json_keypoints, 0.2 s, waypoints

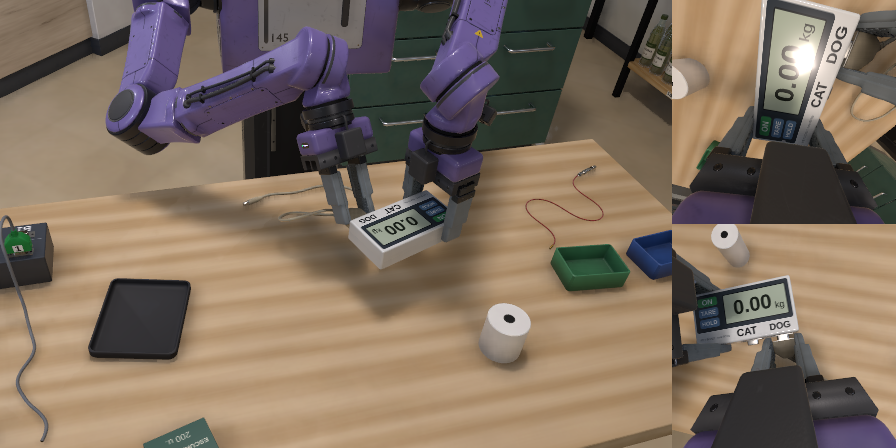R 583 -18 106, 49 21 -85, 39 -92 0, 30. L 598 92 100, 0 0 -100, -92 -40 0, 75. Camera 1249 -222 667, -74 20 -65, 20 98 7
{"right": {"points": [524.3, -43.1, 207.3, 573.7, 4.9, 105.9, 593.1, -41.0, 105.9]}, "left": {"points": [598.0, 92.3, 220.1, 554.8, 73.7, 100.0, 641.6, 111.2, 100.2]}}

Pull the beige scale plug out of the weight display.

{"right": {"points": [522.8, -44.1, 207.7, 574.2, -0.7, 106.3, 589.7, -37.4, 106.3]}, "left": {"points": [597.7, 92.6, 220.9, 559.3, 75.6, 100.8, 637.0, 109.3, 101.1]}}
